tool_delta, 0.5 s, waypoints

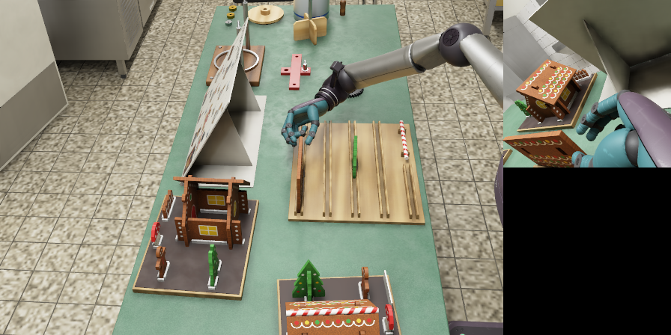R 70 964 1242, -10 34 -94, -99 0 10, 20, tips 15 29 125, 24 64 126, 6 65 125, -10 40 66, -22 39 59. Base. Camera 1058, -4 64 76, 100 6 0

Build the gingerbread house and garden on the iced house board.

R499499529500500500480t500510500i500488500m500490500r500500499l500500499 B500500500
